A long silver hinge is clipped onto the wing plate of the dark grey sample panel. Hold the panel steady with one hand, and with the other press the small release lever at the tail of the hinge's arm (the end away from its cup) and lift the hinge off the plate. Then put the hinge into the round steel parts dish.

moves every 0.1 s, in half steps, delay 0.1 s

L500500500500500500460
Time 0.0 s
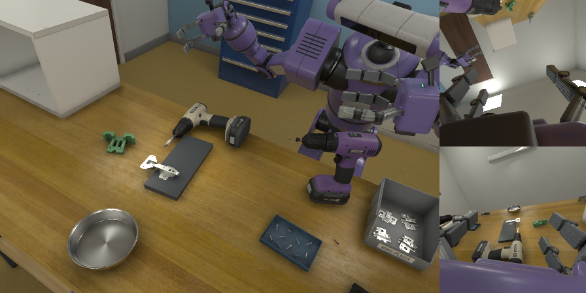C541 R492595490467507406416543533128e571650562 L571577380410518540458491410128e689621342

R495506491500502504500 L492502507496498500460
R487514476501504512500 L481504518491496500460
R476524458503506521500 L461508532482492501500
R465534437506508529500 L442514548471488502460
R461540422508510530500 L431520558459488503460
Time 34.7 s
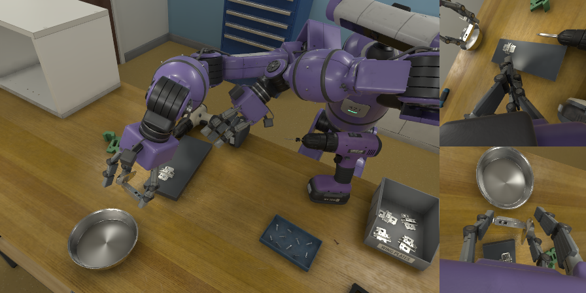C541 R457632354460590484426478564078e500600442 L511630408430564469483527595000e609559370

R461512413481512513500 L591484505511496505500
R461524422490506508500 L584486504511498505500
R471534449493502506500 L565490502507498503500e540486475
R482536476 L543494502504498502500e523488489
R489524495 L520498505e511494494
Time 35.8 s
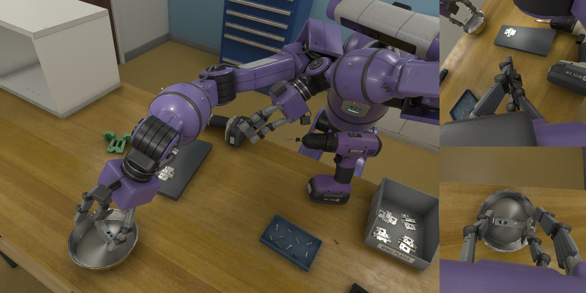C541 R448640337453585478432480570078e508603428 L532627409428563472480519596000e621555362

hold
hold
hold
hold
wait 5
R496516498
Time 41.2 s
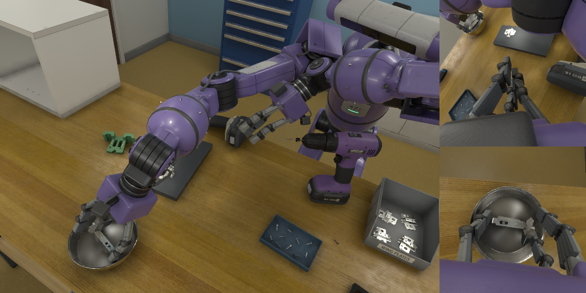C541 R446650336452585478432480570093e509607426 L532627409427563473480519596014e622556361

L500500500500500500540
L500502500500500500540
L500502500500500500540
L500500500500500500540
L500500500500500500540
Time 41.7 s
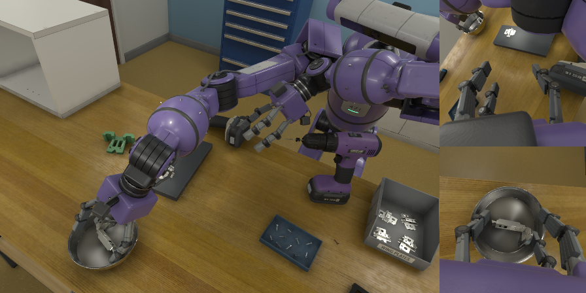C541 R446650336452585478432480570092e509607426 L532627409427563473480519596102e621556361

L500500500500500500526
hold
hold
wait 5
R502490501
R507474503
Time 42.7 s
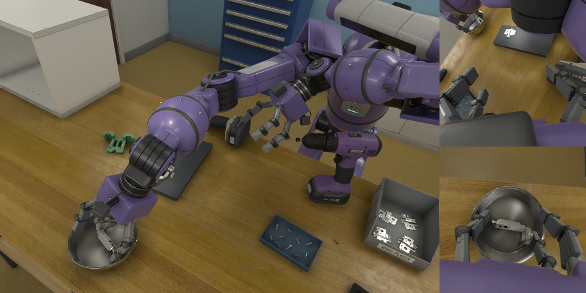C541 R446649336452585478432480570092e509606426 L532627409427563473480518596128e621556361

R515450507
R521430512
R526422519496500505500
R533424529490500508500
R537434539485502513500
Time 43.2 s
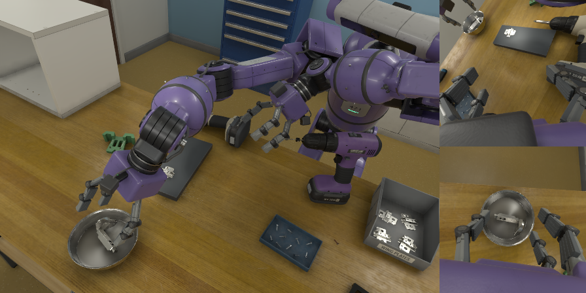C541 R452631340449582475433480571092e504601435 L532627409427563473480518596128e622556361

R540440543484500515500
R535456534487500514500
R524470524491500509500
R512488512497500503500
R503496503
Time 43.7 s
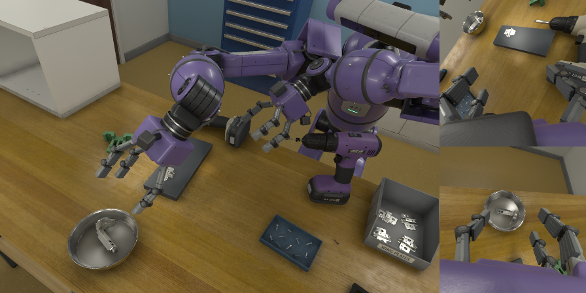C541 R460620348441573467435481573092e498599450 L532627409427563473480518596128e622556361

R500502500500500500500
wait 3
R500500500
hold
R502496501
hold
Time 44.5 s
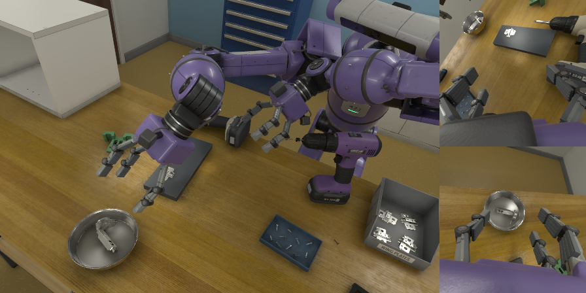C541 R460620348441573467435481573092e498599450 L532627409427563473480519596128e621556361

hold
hold
hold
hold
hold
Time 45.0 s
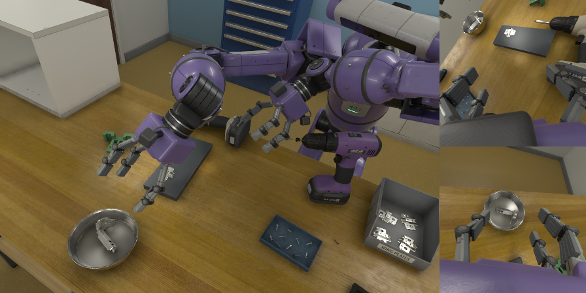C541 R460620348441573467435481573092e498599450 L532627409427563473480519596128e621556361

hold
hold
hold
hold
hold
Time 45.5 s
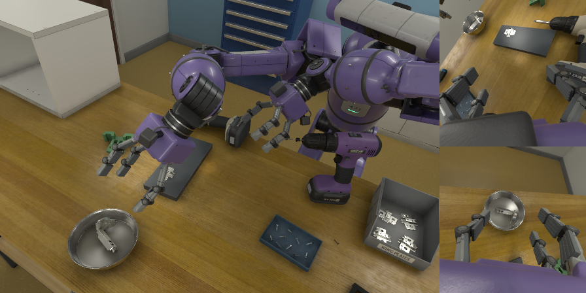C541 R460620348441573467435481573092e498599450 L532627409427563473480519596128e621556361

done
